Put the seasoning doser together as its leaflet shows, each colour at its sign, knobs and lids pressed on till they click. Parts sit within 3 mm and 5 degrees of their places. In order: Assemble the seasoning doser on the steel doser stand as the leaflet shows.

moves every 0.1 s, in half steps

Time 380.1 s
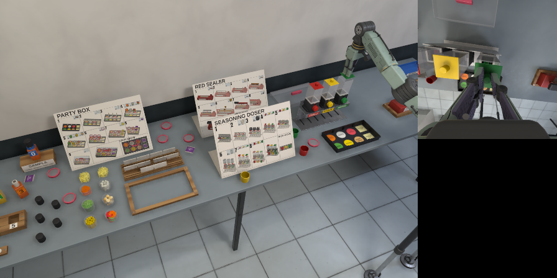C547 R687755620500600500588500548014e720726541

hold
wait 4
R500512500500500500493
R499522502502500501493
R497524501502500501493
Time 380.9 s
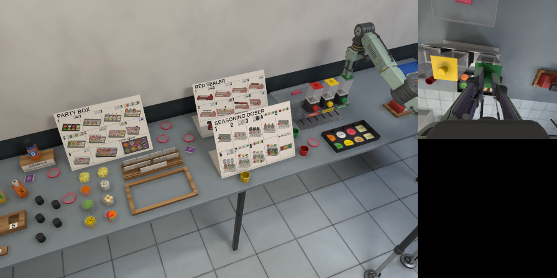C547 R687757620500600501588500548014e718726540

R498516499500500500500
R500510500
R500506500
R500504500
R500506500
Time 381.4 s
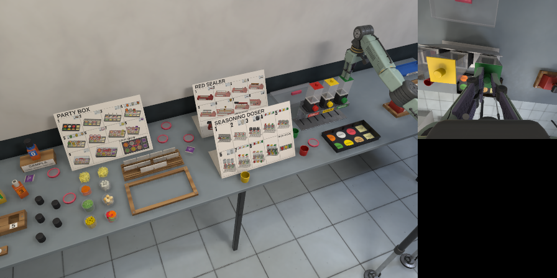C547 R687759620500600501588500548014e717727539

hold
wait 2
R499514502
R499520502
R499526502
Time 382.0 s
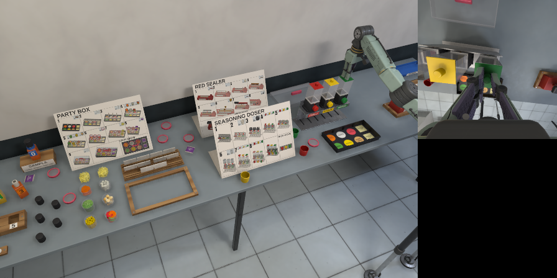C547 R687759620499600502588500548014e716727538

R499532502
R499532502
R499530502
R499524502
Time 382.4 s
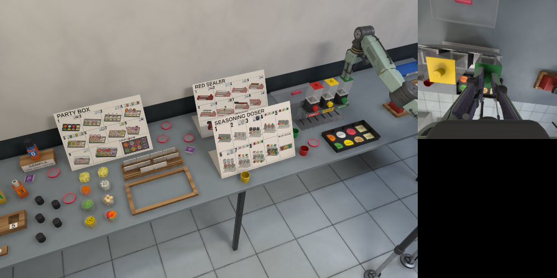C547 R687760620499600502588500548014e716727538

R499516502
R499510502
R499506502
hold
